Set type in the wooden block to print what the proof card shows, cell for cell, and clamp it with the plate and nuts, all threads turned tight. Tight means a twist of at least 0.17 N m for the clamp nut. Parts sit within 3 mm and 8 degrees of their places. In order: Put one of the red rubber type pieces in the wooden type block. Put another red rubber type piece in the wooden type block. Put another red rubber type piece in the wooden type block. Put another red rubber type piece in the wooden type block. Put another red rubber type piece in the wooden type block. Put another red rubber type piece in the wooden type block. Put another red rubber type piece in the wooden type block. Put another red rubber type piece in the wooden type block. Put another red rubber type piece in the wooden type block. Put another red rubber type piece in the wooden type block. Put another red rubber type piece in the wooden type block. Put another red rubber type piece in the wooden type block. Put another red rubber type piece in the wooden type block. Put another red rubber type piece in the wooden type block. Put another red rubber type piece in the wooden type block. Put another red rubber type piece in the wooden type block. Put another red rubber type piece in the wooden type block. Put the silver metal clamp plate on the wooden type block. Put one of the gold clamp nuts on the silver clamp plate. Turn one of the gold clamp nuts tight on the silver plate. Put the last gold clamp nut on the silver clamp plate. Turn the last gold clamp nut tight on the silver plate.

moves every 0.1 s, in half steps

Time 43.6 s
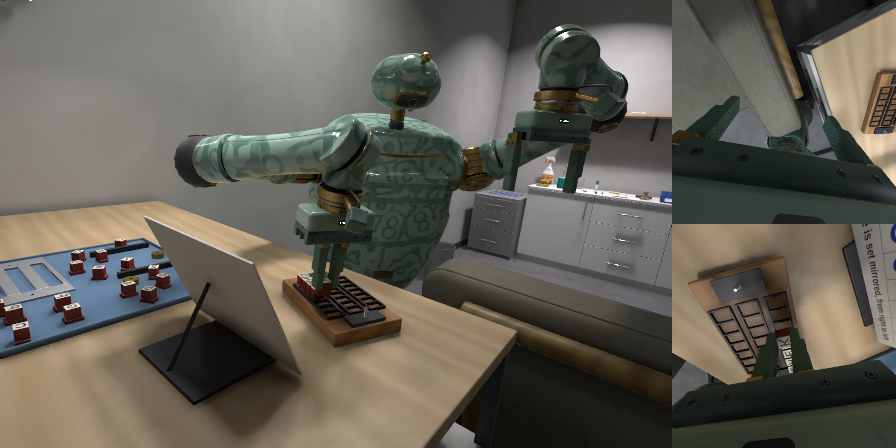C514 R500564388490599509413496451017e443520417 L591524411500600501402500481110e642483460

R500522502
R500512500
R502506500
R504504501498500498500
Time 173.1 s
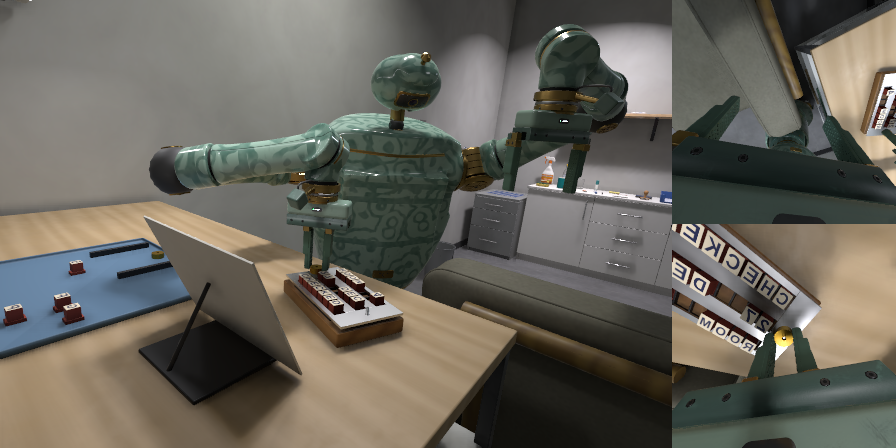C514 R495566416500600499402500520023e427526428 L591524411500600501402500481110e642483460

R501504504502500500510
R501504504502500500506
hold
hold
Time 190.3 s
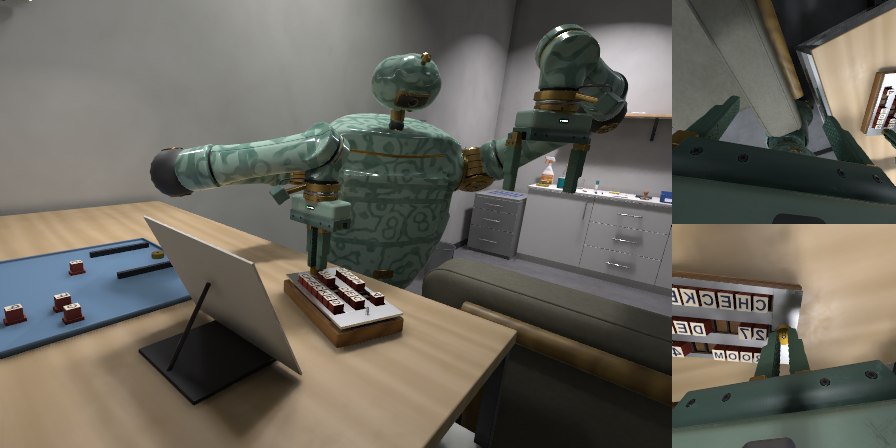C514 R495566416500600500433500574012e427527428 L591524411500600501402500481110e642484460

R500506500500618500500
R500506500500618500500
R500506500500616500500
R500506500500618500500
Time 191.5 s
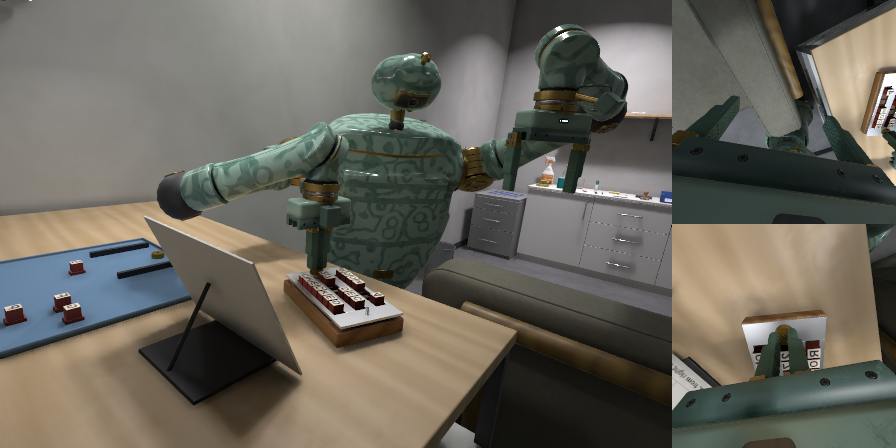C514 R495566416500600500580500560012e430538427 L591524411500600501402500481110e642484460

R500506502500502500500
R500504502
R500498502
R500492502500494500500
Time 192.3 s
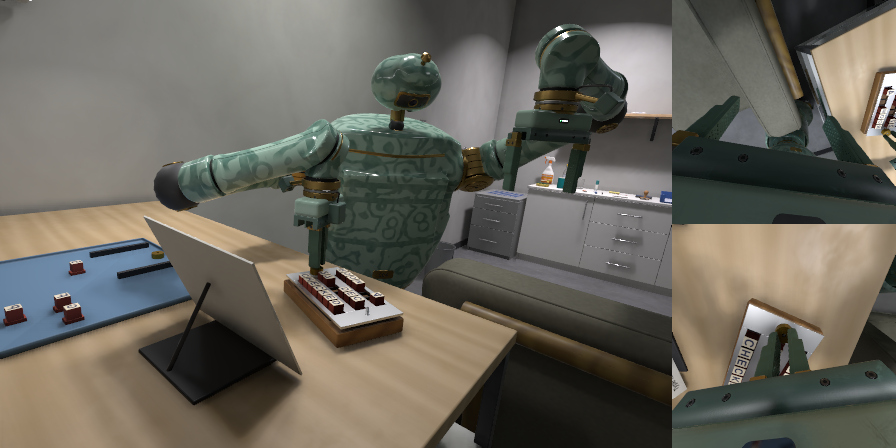C514 R495565416500600500530500596012e429534427 L591524411500600501402500481110e642484460

R500498500500386500500
R500498500500386500500
R500498500500386500500
R500500502498386500500
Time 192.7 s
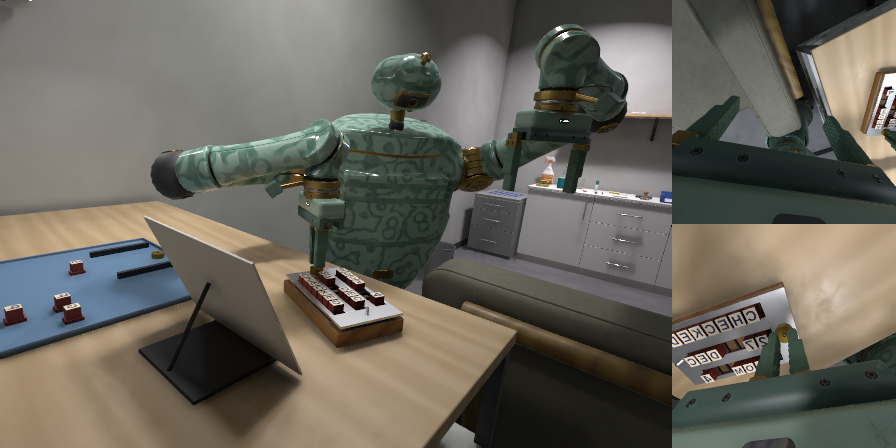C514 R495565416500600500449500586012e427528427 L591524411500600501402500481110e642484460

R500500502498386500500
R500498502500386500500
R500498500500386500500
R500500500500384500500
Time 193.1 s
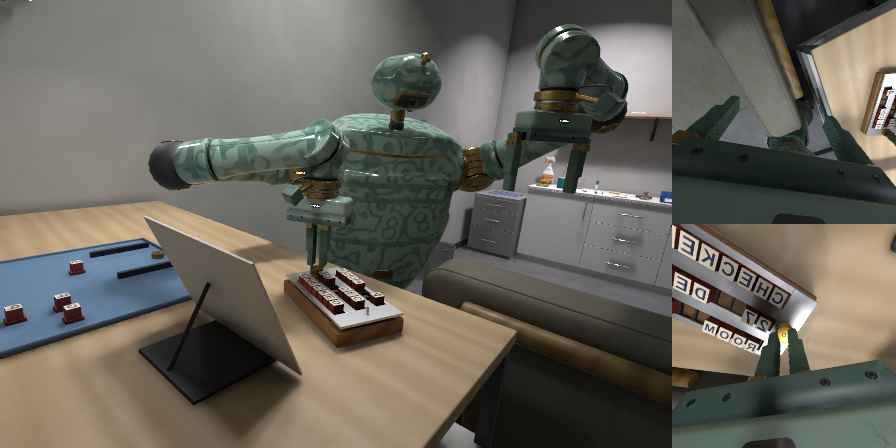C514 R495565416500600500402500520012e426524428 L591524411500600501402500481110e642484460

R500500502500384500500
R500498502500386500500
R498498500500386500500
R498498500500386500500
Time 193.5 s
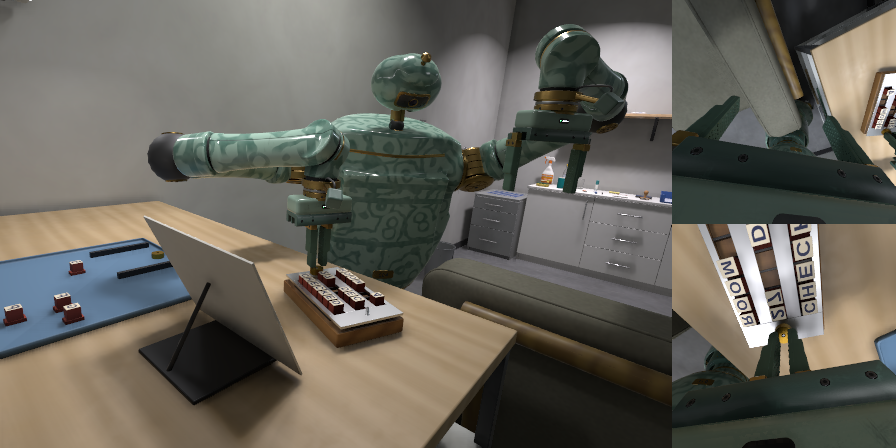C514 R495565416500600500419500441012e426520429 L591524411500600501402500481110e642484460

R500498502500384500500
R500498502498384500500
R500500500500386500500
R500500500500386500500
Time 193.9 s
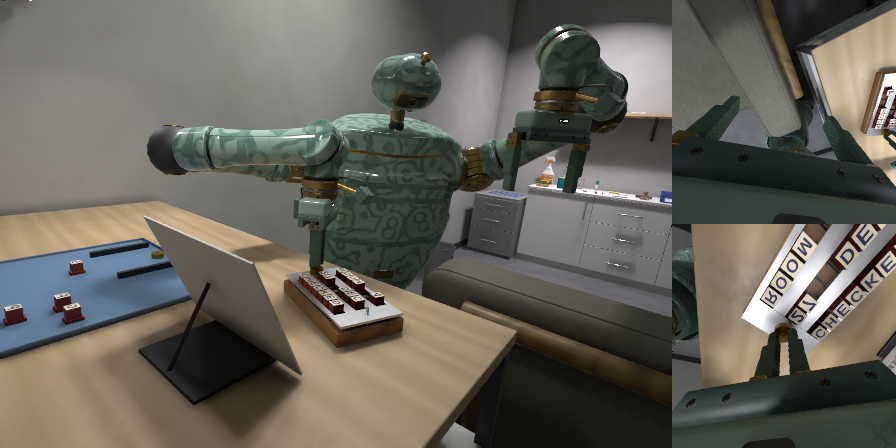C514 R495565416500600500490500401012e425517429 L591524411500600501402500481110e642484460

R500498500500386500500
R500498502500386502500
R500500502500386502500
R500500500500386500500
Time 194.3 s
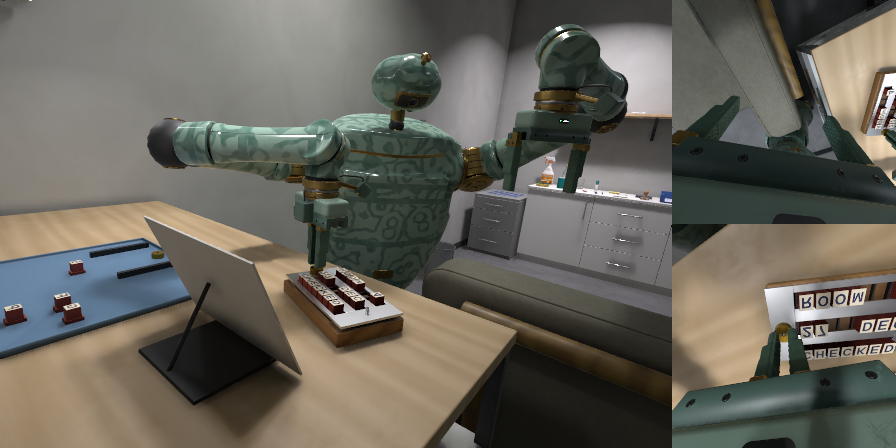C514 R496565416500600500567500426012e426514430 L591524411500600501402500481110e642484460

R500498502500386500500
R500500502500392500500
R500508502500432500500
R500514500500482500500
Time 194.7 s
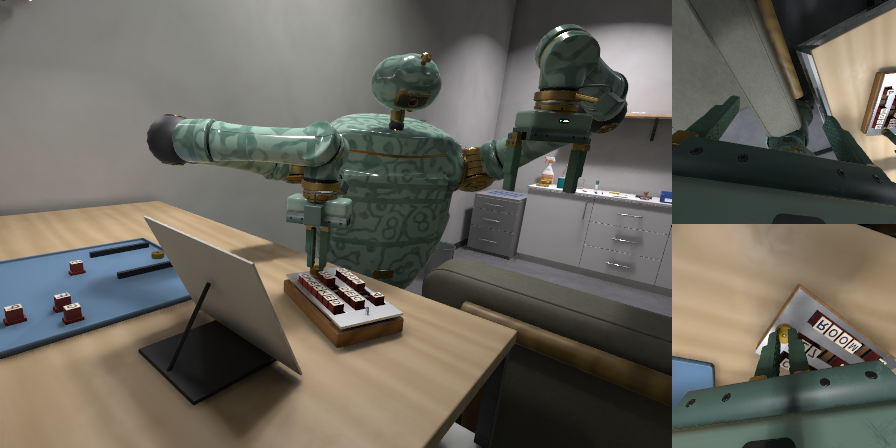C514 R496566416500600500597500477012e425512430 L591524411500600501402500481110e642484460

R500510500500542500500
R500506500500588500500
R500506500500612500500
R500506500500618500500
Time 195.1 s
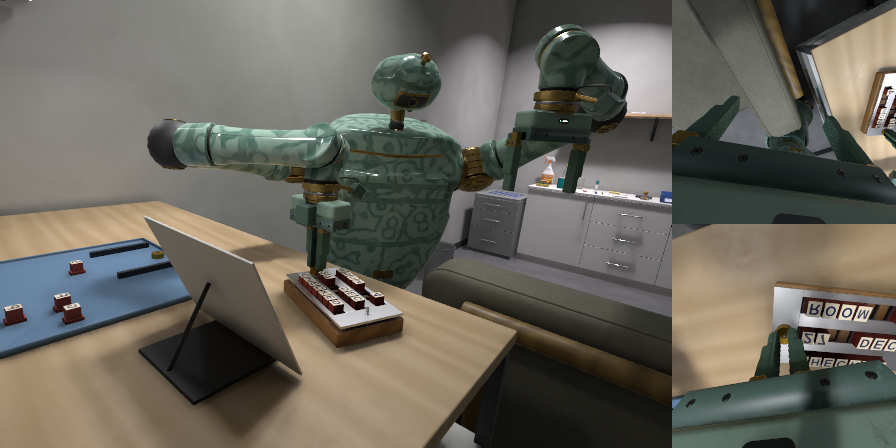C514 R495566417500600500567500425012e425514430 L591524411500600501402500481110e642484460

R500506500500618498500
R500506500498618498500
R500506500498618500500e500512498
R500506500500616500500
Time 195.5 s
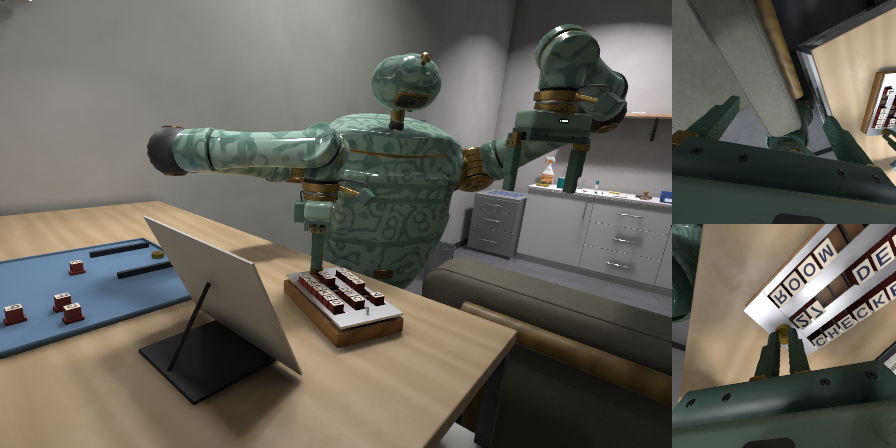C514 R495566417500600500489500401012e425517429 L591524411500600501402500481110e642484460

R500506498500616500500
R500506498500618500500
R500506498498618500500
R500506498498616500500
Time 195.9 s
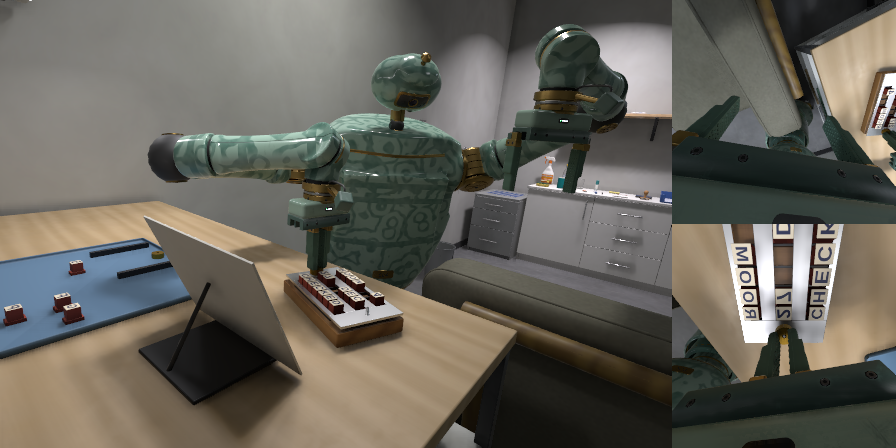C514 R496566417500600500419500441012e426521429 L591524411500600501402500481110e642484460

R500506498500618500500
R498506498500618500500
R498506500498618500500
R498506500498618500500
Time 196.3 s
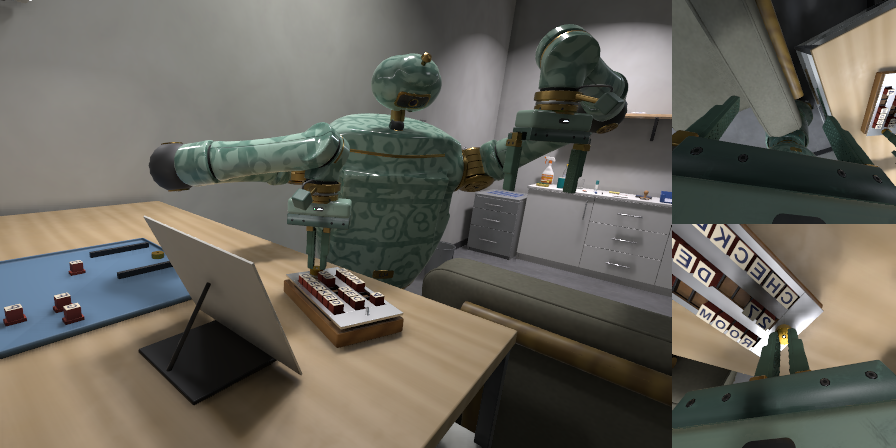C514 R495566416500600500402500521012e426525428 L591524411500600501402500481110e642484460

R500506500500618500500
R500506500500616500500
R502506500500618500500
R502506500500618498500
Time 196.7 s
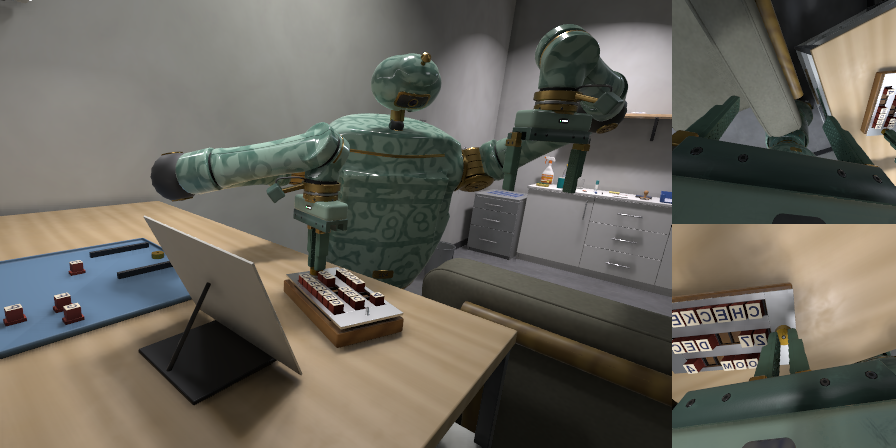C514 R495566416500600500450500586012e427529428 L591524411500600501402500481110e642484460

R500506500500616498500
R500506500500618500500
R502506500500618500500e506522499
R502506500500618498500
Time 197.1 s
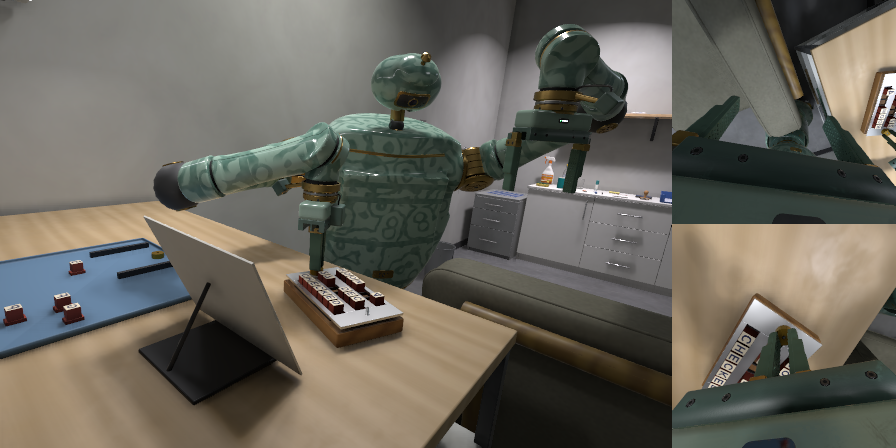C514 R495566416500600500531500595012e428534427 L591524411500600501402500481110e642484460

R502506500500618498500
R502506500500610500500
R502506502500570500500
R502506500500528498500
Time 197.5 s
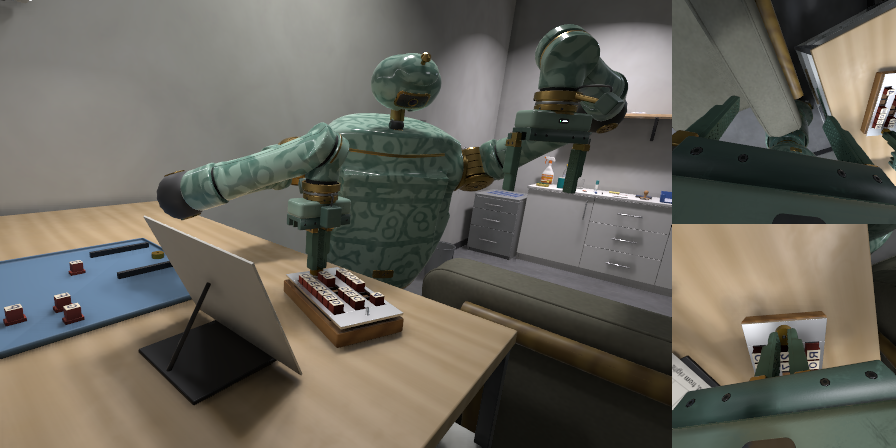C514 R495566416500600500580500560012e430538427 L591524411500600501402500481110e642483460

hold
hold
R500498500
R500490500500494500500
R500490500500454500500
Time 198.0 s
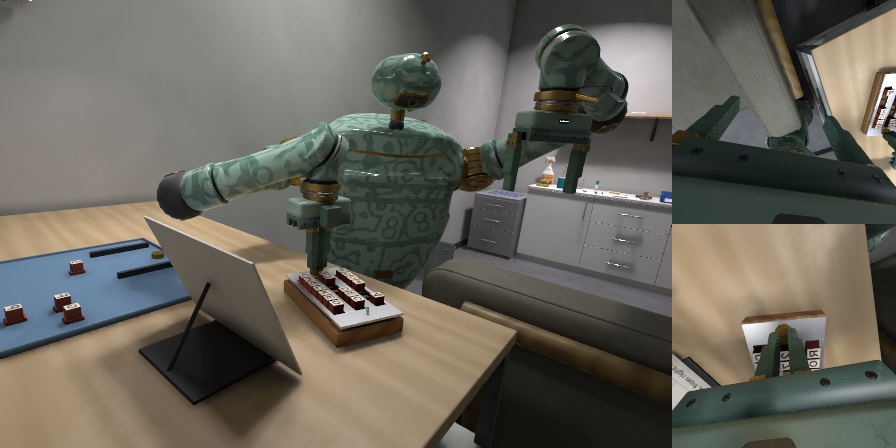C514 R495566416500600500579500561012e430538427 L591524411500600501402500481110e642484460

R500494502500412500500
R500498502500390500500
R500498500498386500500
R500498500498386500500
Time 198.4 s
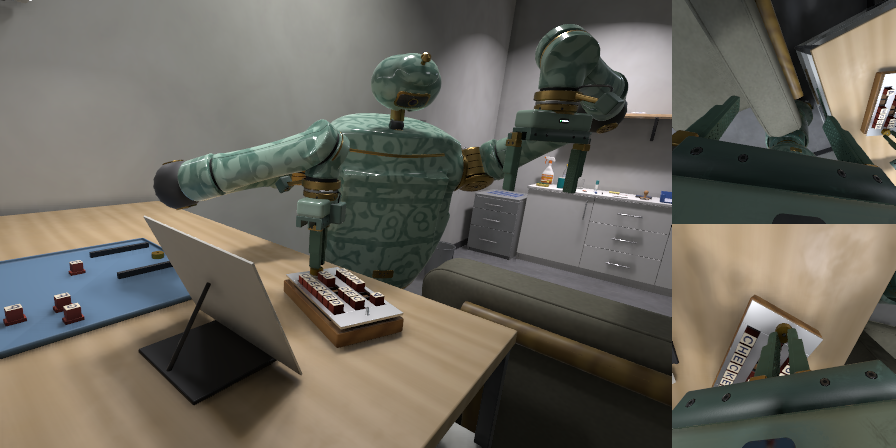C514 R495565416500600500520500598012e428532427 L591524411500600501402500481110e642483460

R500498502500386500500
R500500502500386500500
R500500500500386500500
R500500500500386500500
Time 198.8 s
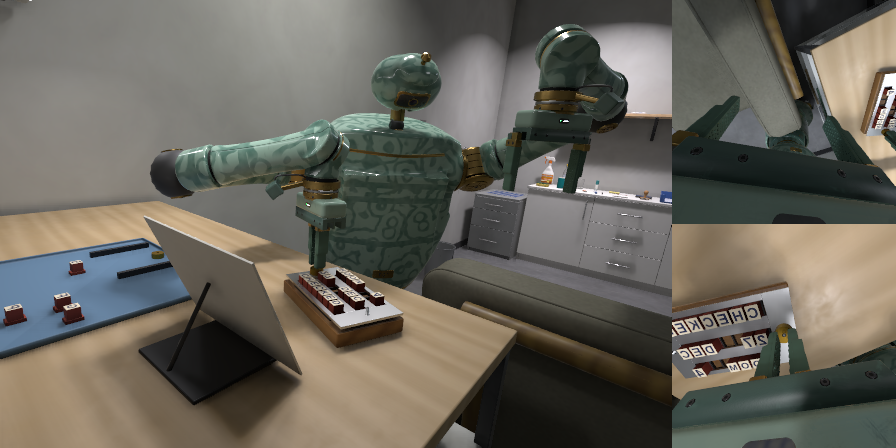C514 R495565416500600500441500580012e427527428 L591524411500600501402500481110e642483460

R500498502500384500500
R500498502498386500500
R500498502498386500500
R498500500500384502500
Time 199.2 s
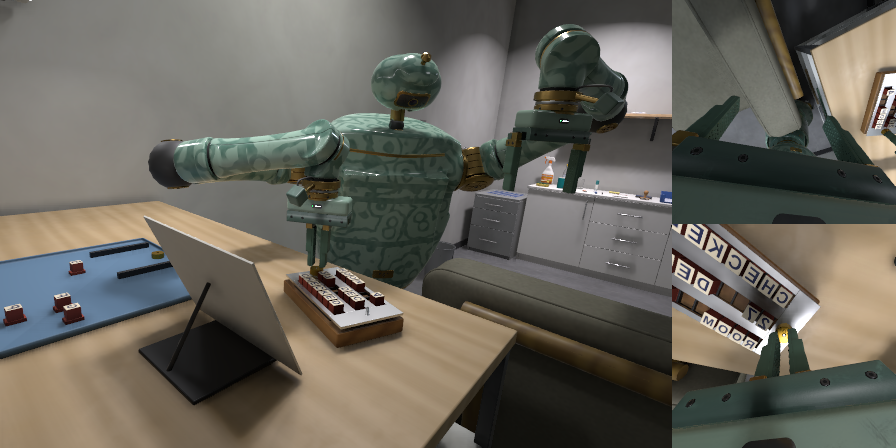C514 R496565416500600500400500510012e426523428 L591524411500600501402500481110e642483460

R498500500500386502500
R500498500500386500500
R500498502500386500500
R500498502500386500500
